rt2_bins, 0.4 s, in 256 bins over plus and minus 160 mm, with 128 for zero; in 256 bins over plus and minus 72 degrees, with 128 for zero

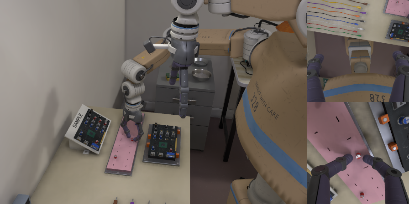R 432 -362 38, 0 0 -100, -74 67 0, 18, tips 0 -18 146, 0 17 146. L 347 9 470, 0 0 -100, 0 -100 0, 126, tips 0 75 146, 0 -74 147. Base. Camera 493 626 848, -12 -83 -54, -99 11 6

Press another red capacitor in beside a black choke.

0 128 128 125 128 128 128 245 128 135 128 128 123 128 128 128 128 128 128 128 0 128 128 128 128 128 128 128 128 128
